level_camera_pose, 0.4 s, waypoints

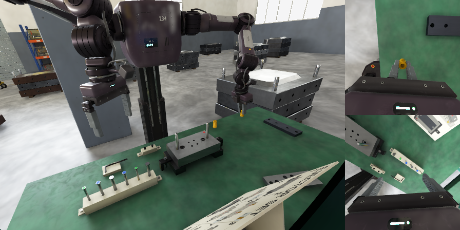R -181 208 395, 0 100 0, -41 0 -91, 110. L 373 419 818, 19 98 7, 35 0 -93, 19. Base. Camera 481, -3 45 89, 100 7 0
R455552349500600500459500409110 L593605454519598507535500407019 B500500500

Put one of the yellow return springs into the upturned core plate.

L574597443520598496480500402000
